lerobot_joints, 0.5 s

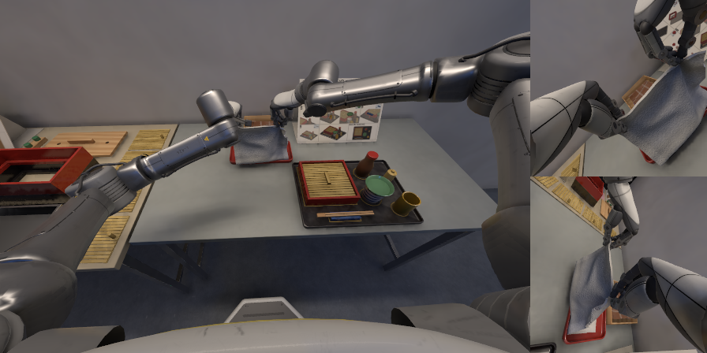R joints 91 54 -97 101 74 -28 11, 738 -96 1040, 26 -5 -96, 44 89 7, 0, tips 18 44 133, 25 60 135, 6 55 133, -11 54 131. L joints 55 33 -52 105 20 -81 56, 733 76 1026, 25 5 -97, -95 20 -24, 0, tips 17 -42 135, 26 -56 136, 7 -57 136, -11 -51 131. Torso joints 758. Base. Head -3 50. Camera 134 -4 1452, 64 -3 -77, -5 -100 0
{"right_j1.pos": 91.1, "right_j2.pos": 54.2, "right_j3.pos": -97.2, "right_j4.pos": 101.0, "right_j5.pos": 73.7, "right_j6.pos": -27.7, "right_j7.pos": 11.3, "right_grip.pos": 0, "right_thumb_x.pos": 17.6, "right_thumb_y.pos": 44.4, "right_thumb_z.pos": 133.1, "right_index_x.pos": 25.4, "right_index_y.pos": 59.8, "right_index_z.pos": 135.4, "right_middle_x.pos": 6.4, "right_middle_y.pos": 54.9, "right_middle_z.pos": 133.0, "right_ring_x.pos": -11.0, "right_ring_y.pos": 54.2, "right_ring_z.pos": 131.2, "left_j1.pos": 54.6, "left_j2.pos": 33.0, "left_j3.pos": -51.8, "left_j4.pos": 104.8, "left_j5.pos": 19.6, "left_j6.pos": -80.9, "left_j7.pos": 55.7, "left_grip.pos": 0, "left_thumb_x.pos": 17.0, "left_thumb_y.pos": -42.0, "left_thumb_z.pos": 135.3, "left_index_x.pos": 26.2, "left_index_y.pos": -56.2, "left_index_z.pos": 136.3, "left_middle_x.pos": 7.3, "left_middle_y.pos": -57.5, "left_middle_z.pos": 136.1, "left_ring_x.pos": -11.1, "left_ring_y.pos": -51.2, "left_ring_z.pos": 131.4, "t1.pos": 758.3, "forward.pos": 0.0, "left.pos": 0.0, "turn_left.pos": 0.0, "pan.pos": -2.9, "tilt.pos": 50.0}

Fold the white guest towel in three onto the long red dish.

{"right_j1.pos": 91.3, "right_j2.pos": 50.9, "right_j3.pos": -98.6, "right_j4.pos": 94.8, "right_j5.pos": 78.5, "right_j6.pos": -25.4, "right_j7.pos": 5.9, "right_grip.pos": 0, "right_thumb_x.pos": 18.6, "right_thumb_y.pos": 59.1, "right_thumb_z.pos": 127.1, "right_index_x.pos": 23.0, "right_index_y.pos": 49.3, "right_index_z.pos": 130.8, "right_middle_x.pos": 6.2, "right_middle_y.pos": 55.2, "right_middle_z.pos": 132.8, "right_ring_x.pos": -11.0, "right_ring_y.pos": 54.1, "right_ring_z.pos": 131.2, "left_j1.pos": 56.3, "left_j2.pos": 31.5, "left_j3.pos": -52.1, "left_j4.pos": 98.0, "left_j5.pos": 21.2, "left_j6.pos": -77.5, "left_j7.pos": 53.5, "left_grip.pos": 0, "left_thumb_x.pos": 20.0, "left_thumb_y.pos": -64.8, "left_thumb_z.pos": 126.5, "left_index_x.pos": 22.3, "left_index_y.pos": -43.6, "left_index_z.pos": 131.0, "left_middle_x.pos": 6.5, "left_middle_y.pos": -50.1, "left_middle_z.pos": 132.5, "left_ring_x.pos": -11.1, "left_ring_y.pos": -51.8, "left_ring_z.pos": 131.4, "t1.pos": 757.8, "forward.pos": 0.0, "left.pos": 0.0, "turn_left.pos": 0.0, "pan.pos": -2.8, "tilt.pos": 50.0}
